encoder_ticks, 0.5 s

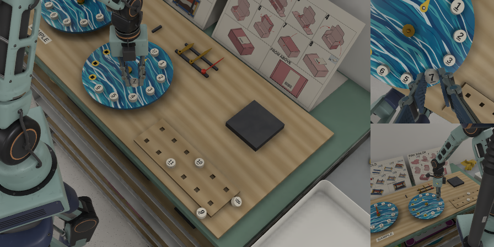R joints -37 23 -2 121 1 36 -39, 359 231 118, 0 -1 -100, 96 -29 0, 24. Torso joints 427. Base. Camera 187 -651 1192, 20 53 -83, 94 -35 0
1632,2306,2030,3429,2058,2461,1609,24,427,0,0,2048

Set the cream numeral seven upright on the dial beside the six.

1375,2311,1948,3426,2110,2466,2130,0,427,0,0,2048
